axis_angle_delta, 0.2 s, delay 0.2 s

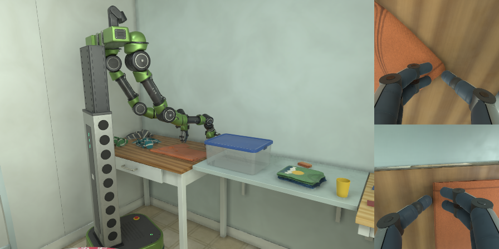R 638 -192 813, -10 -3 -99, -93 -36 11, 13, tips 0 -16 145, 12 14 147, -12 15 146. L 620 133 814, -10 -4 -99, 88 46 -11, 14, tips 0 16 146, 12 -15 147, -12 -15 147. Base. Camera -574 -1734 1400, 54 82 -20, 83 -55 -2

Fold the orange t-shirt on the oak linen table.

right position: 0.1 0.0 -1.7; rotation: 0.40 -0.88 -0.27 0.1; gripper: 1.4; thumb: 0.0 0.0 0.0; index: 0.0 0.0 0.0; middle: 0.0 0.0 0.0
left position: 0.0 0.0 -1.8; rotation: 0.07 -1.00 -0.03 0.3; gripper: 1.4; thumb: 0.0 0.0 0.0; index: 0.0 0.0 0.0; middle: 0.0 0.0 0.0
base: 0.0 0.0 0.0
